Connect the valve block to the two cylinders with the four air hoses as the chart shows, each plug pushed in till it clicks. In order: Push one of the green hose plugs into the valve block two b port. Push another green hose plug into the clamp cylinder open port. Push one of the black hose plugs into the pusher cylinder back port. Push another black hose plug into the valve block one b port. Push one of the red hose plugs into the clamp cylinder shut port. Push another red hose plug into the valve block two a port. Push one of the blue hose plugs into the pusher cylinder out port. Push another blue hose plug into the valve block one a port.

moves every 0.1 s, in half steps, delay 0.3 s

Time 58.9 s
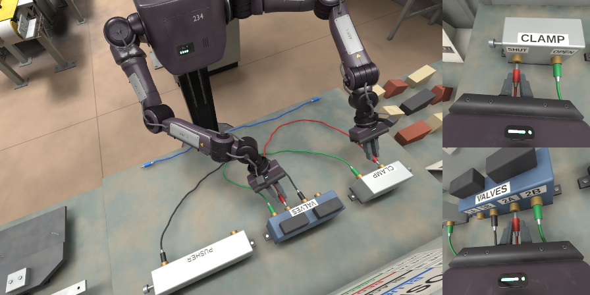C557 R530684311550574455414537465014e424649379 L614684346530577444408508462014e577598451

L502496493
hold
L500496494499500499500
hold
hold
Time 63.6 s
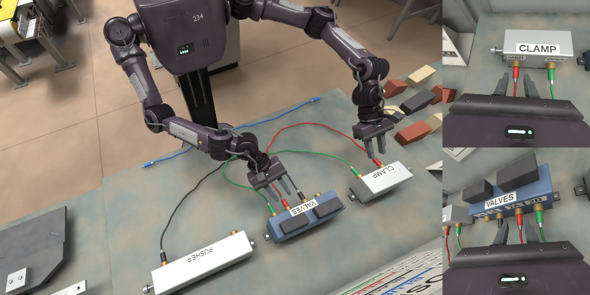C557 R529677310551574455414538465033e425648378 L615678345530578444407509463032e575619457

Le482536487
Le479536487
L496498501e478538485
Le476538484
Le474536481
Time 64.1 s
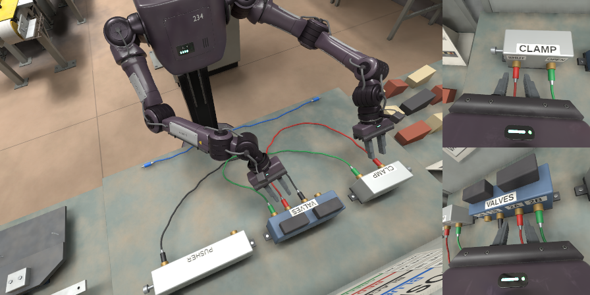C557 R529677310551574455414538465033e425648378 L615678345530578444408509463032e571629456

Le472534479
Le469534479
Le468532478
L497496500e467530476
Le467528476
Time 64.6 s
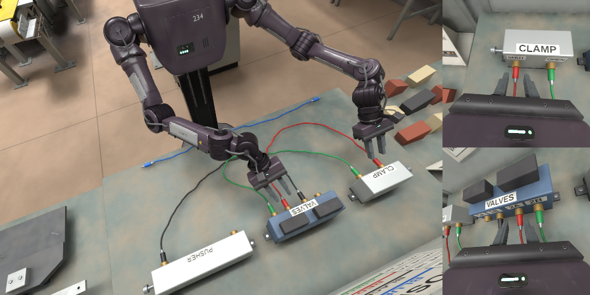C557 R529677310551574455414538465033e425648378 L615678345530578444408509463032e565640454

R488492508499504501505 L493490510500498500506e468528484
R460472524498510504500 L483470538500490500500e474530505
R430462539498518504500 L474456563499480501500e478532521
R405476543498526507500 L471470574499472501500e475534529
R393496538500530508500 L473492573501468501500e471534533
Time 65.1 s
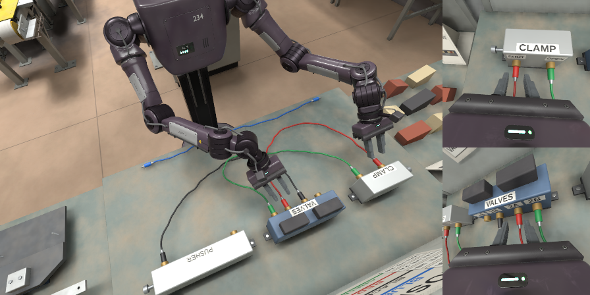C557 R528676312549574454413536466033e424648379 L614677347530578445408508461032e556649449

R392506534500532508500 L474504569501466501500e468532533
R392510534500532511500 L474506569500466503500
R390508535500532511500 L474506571500466503500
R390506535501534510500 L474504571500466503500
R389506537501534510500 L473502570500466503500
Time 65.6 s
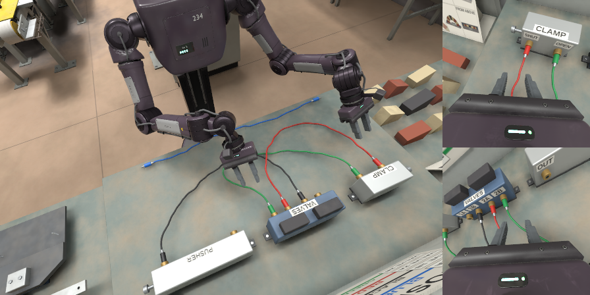C557 R501673322531576443405530490038e410659386 L607673367543578455422507437038e547660458

R390506538503532511500 L473504570499466501500
R390506538504532510500 L473506570499466501500
R390508538504534510500 L471506571500466503500
R389508539504534510500 L473506570500466503500
R389508539504532510500 L473508570499466501500
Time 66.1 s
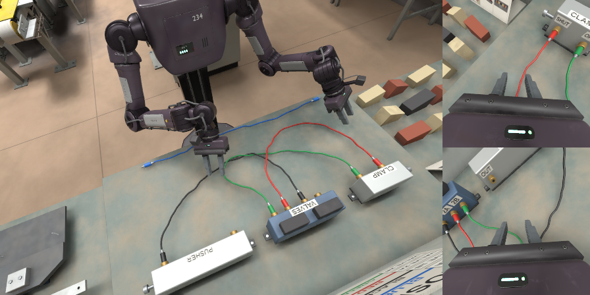C557 R472674332505578438404522519038e394665395 L601675386554579470446505416038e536668467

R389512539504532510500 L471510571499466501500
R390514541505532509500e440494535 L471512571499466501500
R393516541505534509500e441490539 L471514571499466501500e480498555
R393518541505534509500e445488544 L474516571499468501500
R393520541507532507500 L475520570499468501500
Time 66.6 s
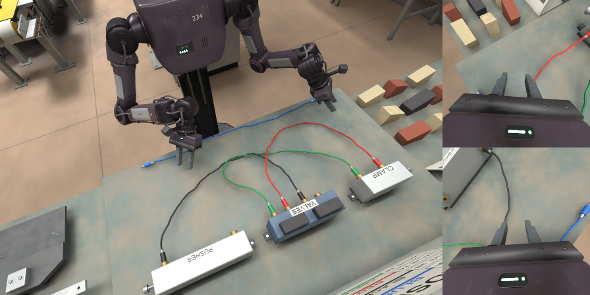C557 R442677343480580443413513548038e379667406 L593677406559580487476502403038e526671479

R398522541507530507500 L474520566499470501500
R414520534507526507500 L479516553500476500500
R433516528505522506500 L485512539500482500500
R451510518504516504500 L489510527500486500500
R466506513503510503500 L491508520500490500500
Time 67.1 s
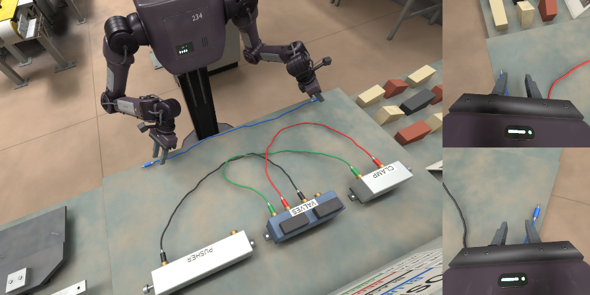C557 R414682354460581456430504571038e362663419 L586683425560580503505500400038e520670494

R477504511501506501500 L494504514500494500500
R486502508500504500500 L497502511500496503500
R490502507500504500500 L497500508
R493502504 L497500506500498500500
R494500503
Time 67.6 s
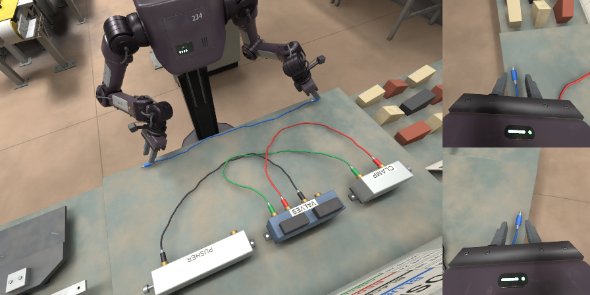C557 R404685358454581464438501579038e357660427 L584685431559580509516500401038e518668500

hold
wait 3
R501500501
L501500501
R501500501
hold
